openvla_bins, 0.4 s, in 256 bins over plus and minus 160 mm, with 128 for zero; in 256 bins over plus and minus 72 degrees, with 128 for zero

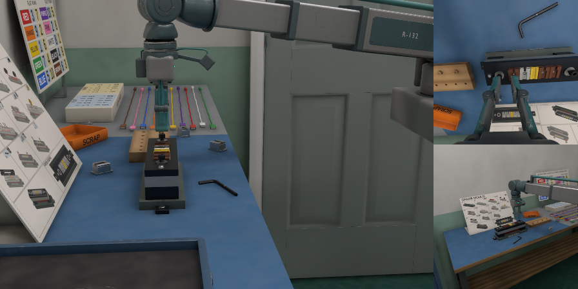R -109 -45 1155, 0 97 26, 6 25 -97, 20. Base. Camera 1217, 0 -97 -25

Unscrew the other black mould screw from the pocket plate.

133 140 77 128 196 146 52 128 128 128
